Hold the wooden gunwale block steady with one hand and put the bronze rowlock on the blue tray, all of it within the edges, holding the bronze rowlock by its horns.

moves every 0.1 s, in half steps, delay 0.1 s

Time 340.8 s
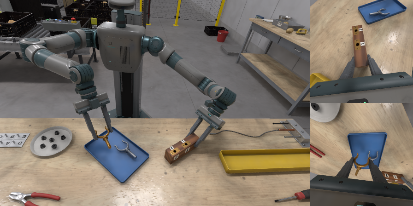C539 R457646365529589465577500564059e367588438 L557663375453581465441500580045e596643475

R492542512525500523500
R490546514525500523500
R492550514522500519500
R492556512514500512500
R494558508
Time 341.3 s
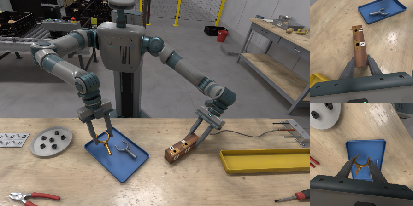C539 R456657367516597481576500565059e379590436 L557663375453581465441500581045e596643475

R496552506
R498544504
R498530502
R500518502
R500508502
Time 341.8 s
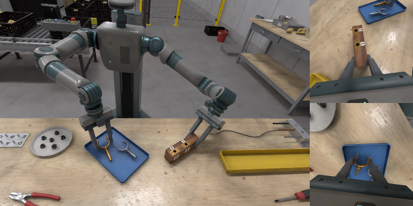C539 R455667367514597483576500565059e381596435 L557663375453581465441500581045e596643475

hold
hold
hold
R498500504500500500512 L498496502500500500540
L498496502500500500540
L498498502500500500524
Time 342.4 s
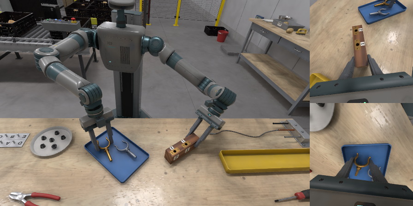C539 R455667367515597483576500565071e381597435 L557662375453581465441500580062e596643475

R498498502
R498496502
R498490502 L500494504
R498480504 L504486506
R496456506 L516462514
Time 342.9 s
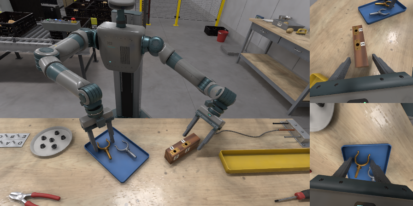C539 R455668367515597483576500565071e381597435 L557663375453581465441500581086e596643475

R494430510 L527436523
R487398522 L539408533
R481380536 L545396539
R477382545 L543400537
R477398545 L535416531
